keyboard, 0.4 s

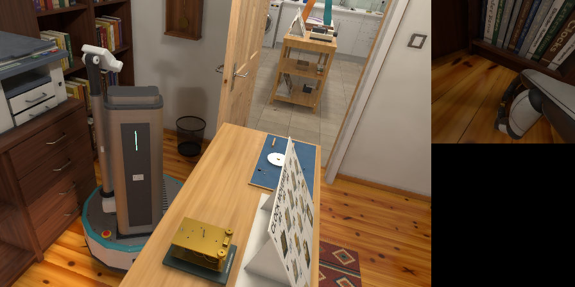R -652 1524 1838, -11 95 -29, -96 -3 26, 7, tips 24 45 154, 26 82 157, 9 64 89, -14 61 80, -31 60 72. Base. Camera 1537, 6 54 84, 99 -10 0

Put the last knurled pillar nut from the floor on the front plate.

> a1 w3 i13 e2 l4 x7
